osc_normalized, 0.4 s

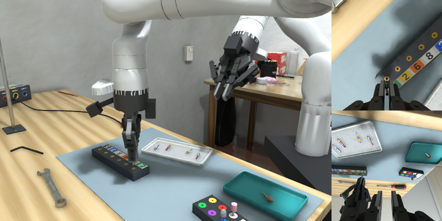R 412 -140 194, 42 49 -76, -77 64 0, 15. L 628 -63 68, 0 0 -100, -1 -100 0, 6. Camera 558 489 333, -1 -96 -29, -100 1 0

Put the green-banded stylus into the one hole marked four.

[0.000, 0.000, 0.000, 0.000, 0.000, 0.000, 0.65, 0.000, 0.001, -0.051, 0.000, 0.000, 0.000, 1.00]
